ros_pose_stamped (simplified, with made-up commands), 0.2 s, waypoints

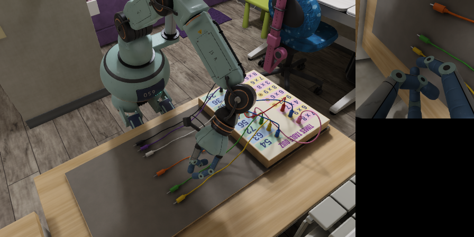R 578 -151 100, 1 -64 -77, 8 76 -64, 18, tips 0 28 102, 10 6 146, -11 6 146. Base. Camera 948 -387 780, -61 34 -72, 54 84 -7
pose: {position: {x: 0.5779, y: -0.1508, z: 0.1002}, orientation: {x: 0.037, y: 0.939, z: -0.341, w: 0.018}}
gripper: {position: 0.0184}
thumb: {thumb_x: 0.0000, thumb_y: 0.0280, thumb_z: 0.1021}
index: {index_x: 0.0097, index_y: 0.0057, index_z: 0.1464}
middle: {middle_x: -0.0107, middle_y: 0.0062, middle_z: 0.1461}
base: {forward: 0.0000, left: 0.0000, turn_left: 0.000}

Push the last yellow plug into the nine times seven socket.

pose: {position: {x: 0.5792, y: -0.1639, z: 0.0644}, orientation: {x: 0.001, y: 0.927, z: -0.376, w: 0.004}}
gripper: {position: 0.0187}
thumb: {thumb_x: 0.0000, thumb_y: 0.0280, thumb_z: 0.1014}
index: {index_x: 0.0097, index_y: 0.0056, index_z: 0.1464}
middle: {middle_x: -0.0112, middle_y: 0.0065, middle_z: 0.1460}
base: {forward: 0.0000, left: -0.0001, turn_left: 0.000}
